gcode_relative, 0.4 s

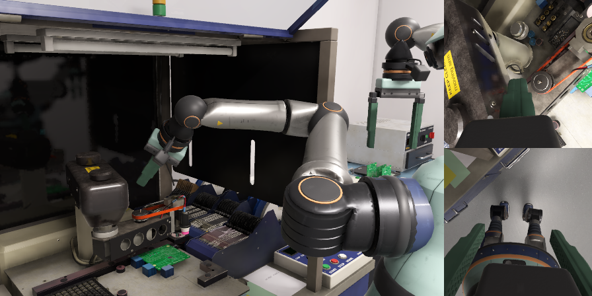R 347 8 1270, 0 0 -100, 0 -100 0, 80. L 371 564 1170, 39 54 -75, 14 -83 -53, 0. Camera -502 361 1435, 98 2 -21, 2 -100 1

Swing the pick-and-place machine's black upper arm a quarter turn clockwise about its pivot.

T2 G91 G1 X3.0 Y1.8 Z-1.2 A0.0 B0.0 C0.0 S0.5
